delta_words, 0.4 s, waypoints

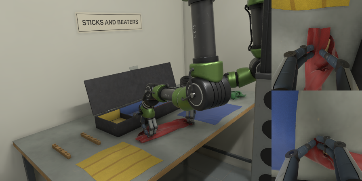R 278 479 1140, 0 100 -1, -51 -1 -86, 1, tips 0 -10 144, 12 8 146, -12 8 146. L 26 465 1000, 0 100 0, -59 0 81, 13, tips 0 15 146, 12 -15 147, -12 -15 147. Base. Camera 1295, -2 24 97, 100 8 0

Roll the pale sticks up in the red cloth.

R down 2 open 3t500499500i500501500m500501501 L right 0 tipaway 0 close 13t500490498i500508499m500506500 B500500500
